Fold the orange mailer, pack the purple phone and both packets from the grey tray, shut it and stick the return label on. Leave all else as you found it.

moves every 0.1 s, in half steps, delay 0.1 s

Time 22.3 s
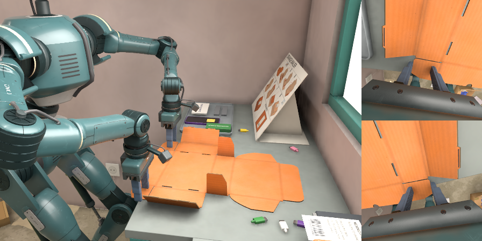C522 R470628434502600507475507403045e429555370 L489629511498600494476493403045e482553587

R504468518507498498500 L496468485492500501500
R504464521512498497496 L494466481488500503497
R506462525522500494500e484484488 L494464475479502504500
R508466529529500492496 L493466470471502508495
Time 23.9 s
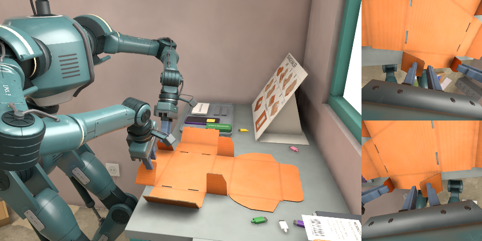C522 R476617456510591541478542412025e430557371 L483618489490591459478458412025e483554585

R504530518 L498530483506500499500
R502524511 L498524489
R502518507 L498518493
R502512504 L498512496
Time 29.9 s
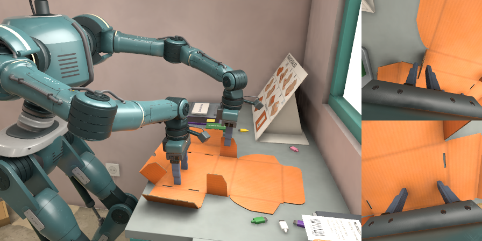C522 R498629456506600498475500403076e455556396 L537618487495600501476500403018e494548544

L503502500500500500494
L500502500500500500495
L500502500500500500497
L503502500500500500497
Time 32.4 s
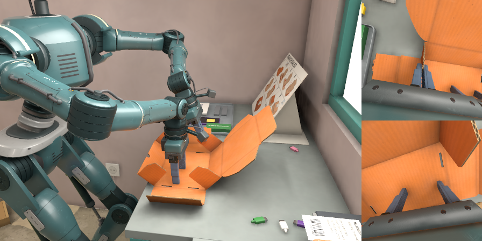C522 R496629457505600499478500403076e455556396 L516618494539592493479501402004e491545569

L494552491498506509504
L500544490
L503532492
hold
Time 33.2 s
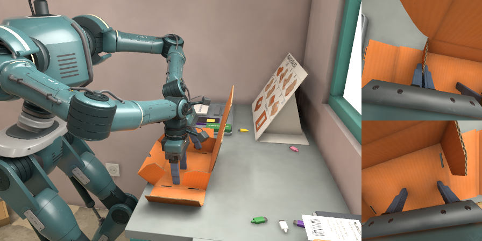C522 R497629456506600498475500403076e455556396 L513625493538592492478500402004e491549569

R497530498 L506542495500504503500
L506532495
L505524496502504504500
hold
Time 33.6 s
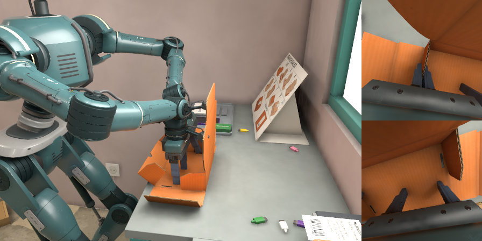C522 R497629456506600498474500403076e455556396 L513629493538592491478500403003e491552569

hold
R497486500502494501500
R500444500500492500494
R505418494500492487500
R496428485496494475486
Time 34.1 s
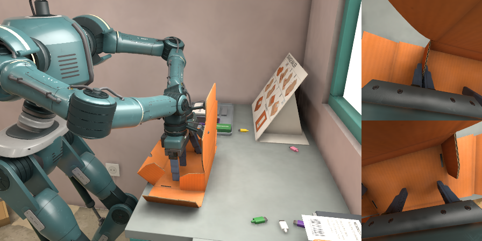C522 R497623456506600498477499403075e455553395 L514629493537592490477499403003e491551569

R492458471492498464500
R488482463490500457490
R485494464489500454500
R485496464489500452490
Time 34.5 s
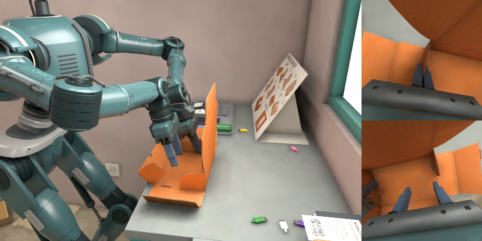C522 R495612451531595493479500402052e450547386 L514629493538592490477499403003e491551569

R483500462489500452500
R484506465491500456500
R488520479494500471500
R493538492498500486500
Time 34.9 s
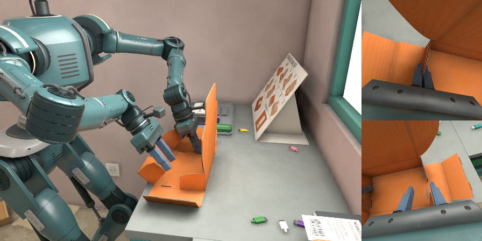C522 R491612443563577486479500402042e443550379 L514629493538592490477499403003e491551569

R497546498498500493500e512506514
R497548500499500494497e546454535
R511536496500500497500e547444538
R526524489e521472518
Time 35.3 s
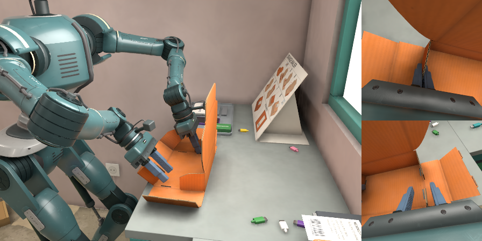C522 R489621442569571486480501402042e446549383 L514629493538592491477499403003e491551569

R541512488
R553504489500500500497
R554508488500500500497
R543512490500500500497
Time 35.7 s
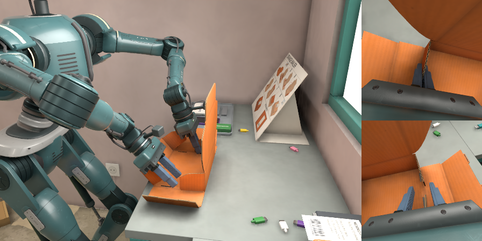C522 R497623440569571485479500402039e449544385 L514629493538592490477499403003e491551568

R534514491
R529516494500500500490
R524518495
R519516494498500499473
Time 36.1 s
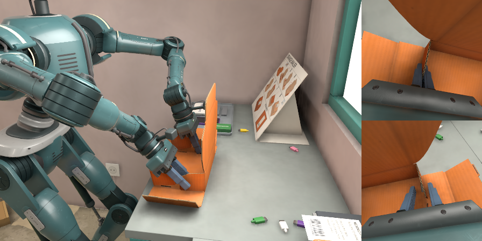C522 R504624438569571485479500402027e450544386 L514629493538592490477499403003e491551568

R515514496
R512512497
hold
R507510500501498498500
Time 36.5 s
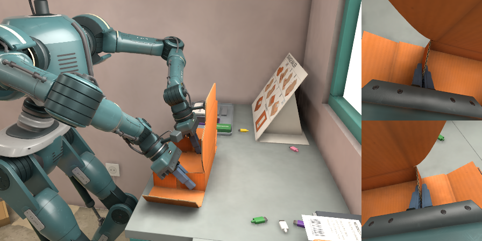C522 R507626438569571485479499402003e451545387 L514629493538592490477499403003e491551568

hold
hold
L503504500500500500500
hold
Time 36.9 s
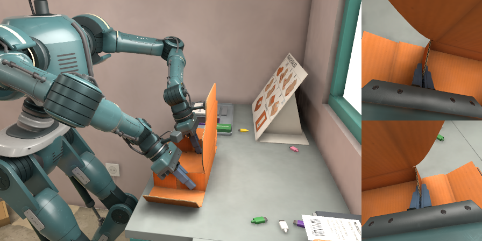C522 R507626438569571485479500402002e451545387 L514629493538592491477499403003e491551568

hold
hold
hold
L501502498500500500500
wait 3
L500502500500500500516
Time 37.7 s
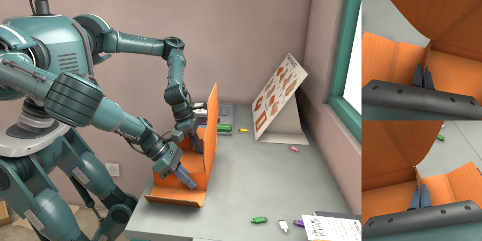C522 R507626438568572485479500402002e451544386 L514629493538592491478499402002e491551569

hold
hold
hold
L502490501502504501500
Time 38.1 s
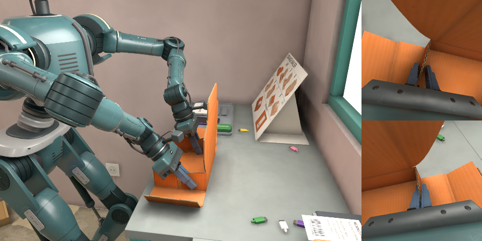C522 R507626438568572485479500402002e451544386 L514629493538592491478499402018e491551569

L500464503503504502500
L499438504500502503500
L500424513498500506500
L506432529496502512493
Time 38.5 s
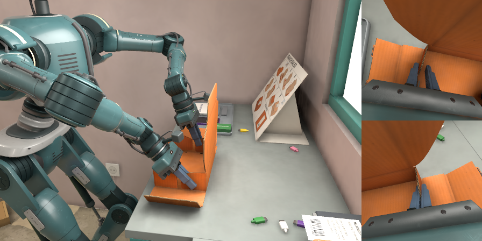C522 R507626438568572485479500402002e451544386 L514619494536593490476499403018e491547571

L510466557489504524500e472472571
L509498579485504534490
L510510587482502537500
L513510587482504537495
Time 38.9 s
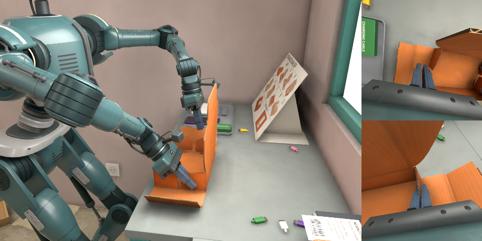C522 R507626438568572486479500402002e450544386 L515612508517597482475486404005e485542585

L513510587482504537500
L509518574484504531500
L506540545491502516500
L503558512
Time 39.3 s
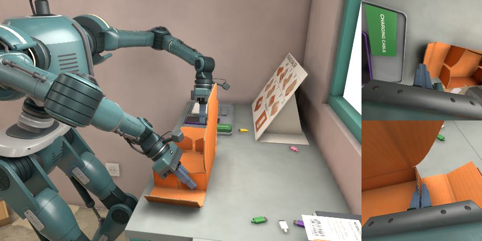C522 R507626438568572486479500402002e450544386 L518615525494595470479469407000e476544598

L500564487e516516479
L494556471e520514473
L493538460e518520473
L491526456e518516473
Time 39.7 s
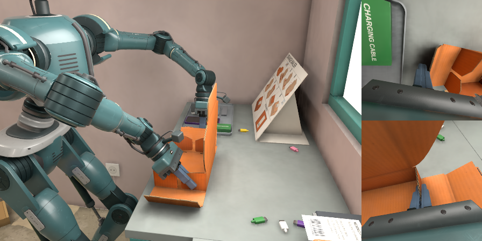C522 R507626437568572485479500402002e450544386 L518627522494595470479469407000e478548595

L488522453
L494504468
L495506476
L497502480
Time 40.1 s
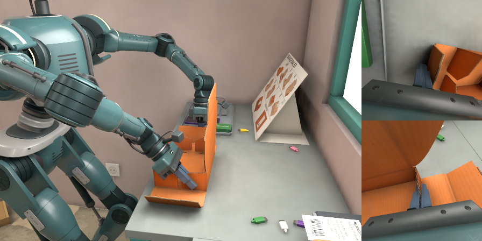C522 R508626437568572485479500402002e451544386 L515630514493595470479469407000e481550590

L498494486
L496486485496502502500
L496478485488502503500
L496472482478500503500
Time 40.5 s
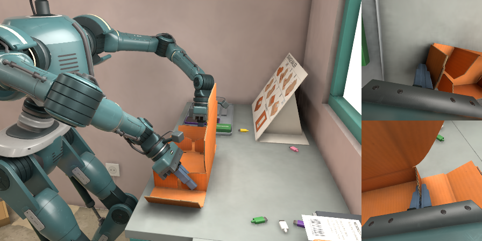C522 R508626437568572485479500402002e450544386 L515628513493595469479468407000e481550589

L496468479469498502500
L495468474463498500510
L493470470460496497500
L493470462461494496523
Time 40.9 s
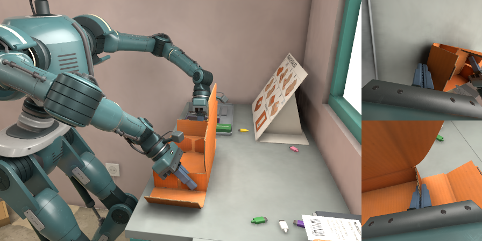C522 R508626437568572485478500402002e450544386 L515621510493585449481448417005e477551595

L492468451465490494500
L493470445470486490518
L498478449481484486500e498496503
L501490456492482481514
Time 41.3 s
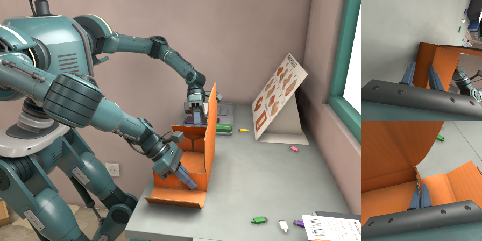C522 R508626437568571485479500402002e450544386 L513614500504571429484431430036e472554599

L499502462497482480500
L498506466503482480507
L499510472511484478500e509526482
L501512478518484479500e506542479
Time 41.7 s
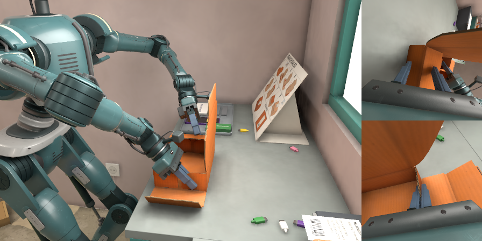C522 R508626437568571485479500402002e451544386 L512614491524568431482433428052e474553597

L502512487525486476500
L503512492532488477495
L504516495538490476500
L504518498539492474490
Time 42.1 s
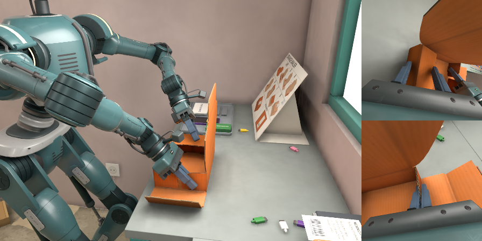C522 R508626437568571485479500402002e451544386 L512616489542575449480453414048e477560591

L503520500540494473500
L503520500540496473490
L504522505536496475490e522514447
L504522505530498477490e516512455
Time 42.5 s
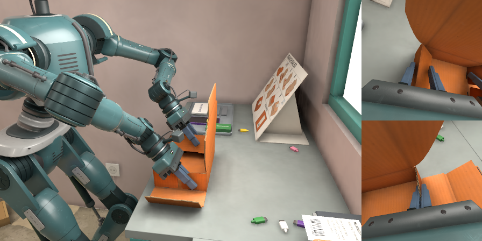C522 R508626437568571485479500402002e451544387 L512619490561575475478486404033e483564579

L506522509519500484490
L503522510509502494490
L503524512506500499490
L505524514503500502490
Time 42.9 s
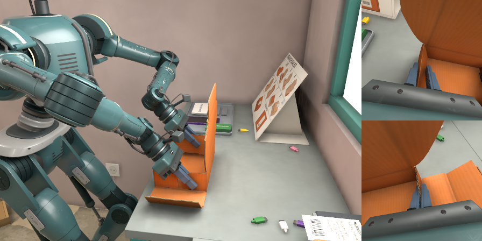C522 R508626437568571485479500402002e451544387 L513620491570570483478499403019e485566573

L503522512502502504491
L503520510504500505492
L504520508504500505493
L504518505504500505494
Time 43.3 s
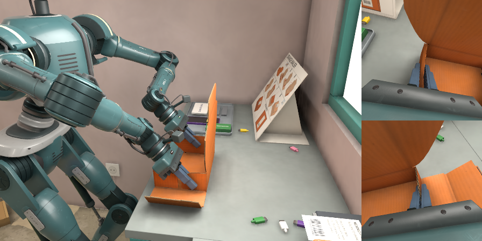C522 R508626437568571485479500402002e451544386 L513621492570569483478499402011e484566574

L504518505505500504495
L504516505505502504495
hold
hold
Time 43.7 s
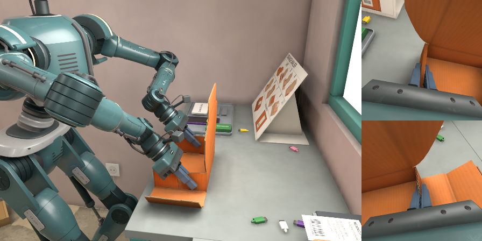C522 R508626437568571485479500402002e451544387 L513621492570569483478499402009e484567575

hold
L502516504
hold
hold
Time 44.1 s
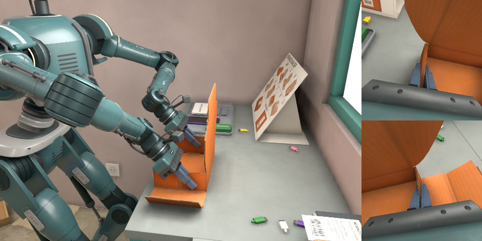C522 R508626437568571485479500402002e451544386 L513622492570569484478499402009e484567574

hold
hold
hold
hold
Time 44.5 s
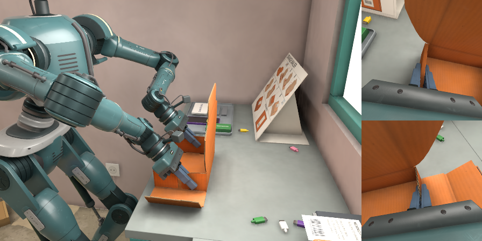C522 R508626437568571485479500402002e451544386 L513622492570569484478500402008e484567574

hold
R500510503500498497508 L499522504502500504508
L496530505502498504500
L497538508502498504500
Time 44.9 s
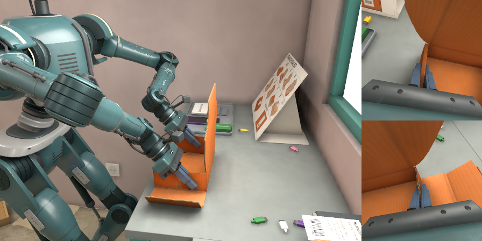C522 R508626437568571485479500402002e451544387 L513622492571569484479499402009e484567574

R500510503500498497528 L497542510502500507508
L498542513
R499504502501500498516 L499544514
R493470502 L500544517
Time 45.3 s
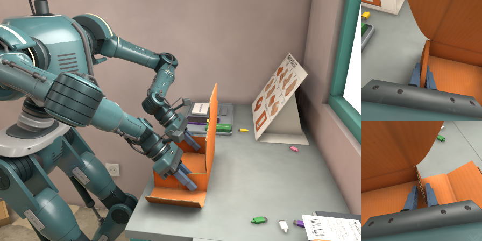C522 R508626437569571486480500402025e451544387 L513625493569571485480499402010e483568574

R489432502500500500497 L501544518504500498500
R488420493504498505500 L501544518
R486438482508498513497 L503544520
R488470469513496520500 L503544520
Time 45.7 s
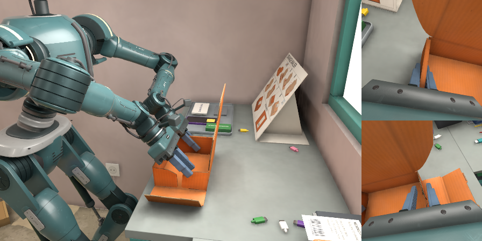C522 R505612436566574488480502402021e447537383 L513625493568572484479498402010e483568575

R489496462515494526497 L502542517e496510499
R488508456517496528500 L500530510
R488508459518496529497 L500518503
R487506458518494529500e459488474 L500514503
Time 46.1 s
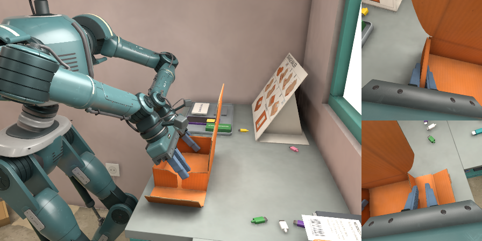C522 R501611428551586499482510402015e437529374 L512625493567573485479499402010e484568574

R487504458517494528497e459500472 L500514503
R484506458517496528500
R484508458517496528497
R485508456518494529500
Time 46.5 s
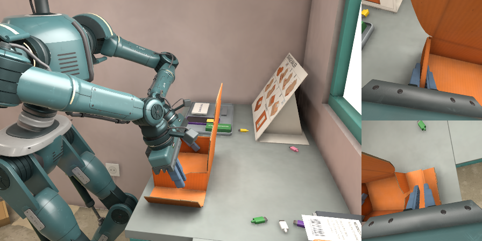C522 R498612419532594513483519403009e429528368 L512625493568572485479500402010e484567574

R484506458518494529497
R484506458517494528500
R485504464516494525497
R491502478511498516500
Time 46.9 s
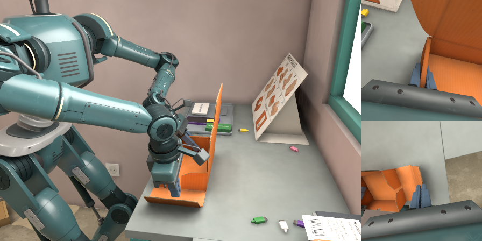C522 R494613409511596527482529406000e425531366 L512625493568572485479500402010e484567574

R498502493
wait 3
L502516504
R503502500
hold
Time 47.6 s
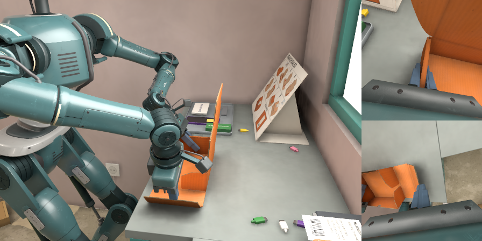C522 R493613407507595530481531407000e425532366 L512625493568572485479499402010e484567574

hold
hold
R498530493 L502516504499498494490
R494556491
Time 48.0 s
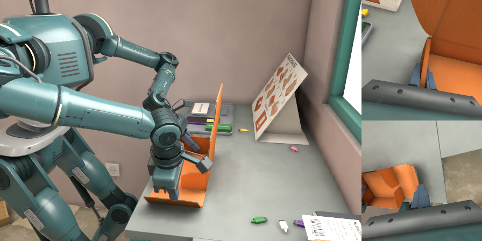C522 R494614407507595530481531407000e425532366 L512625493568572485479499402010e484567574

R498566503
R505560524e528520513
R508546539e534510518
R509528544
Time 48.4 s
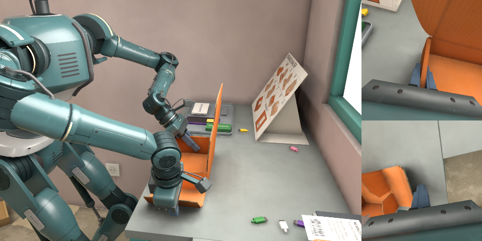C522 R493627410507595530481531407000e428538368 L512625493567572485479499402009e484568574

R509512542
R508506533
R506504525
R504502518502500501500
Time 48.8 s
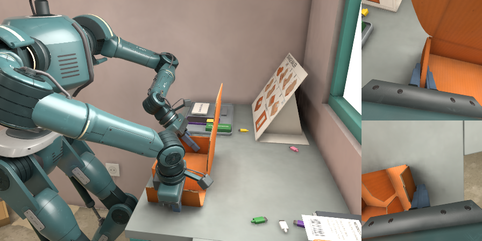C522 R495629417507595530481530407000e434538371 L512625493568572485479499402009e484568574

R505496514
R503488510
R503478512508500499500
R502474514518500496500
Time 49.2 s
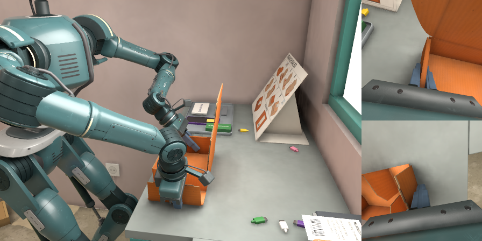C522 R496628419506595530480531407000e435538372 L512625493567572485480499402009e484568574

R502472517527502490500
R503468522532504487510
R504470528535504484500
R505472534534506481522
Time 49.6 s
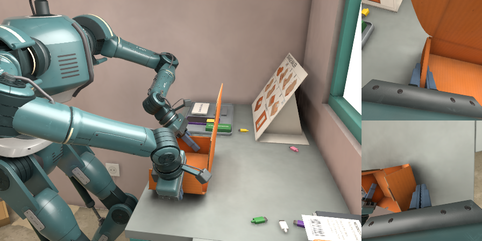C522 R496621422514587548482550415006e428540367 L512625493567572486480499402009e484568574

R510470543531510478500
R516466549526514479517
R520474547514516478500e491496496
R520486540506518479515e504484501
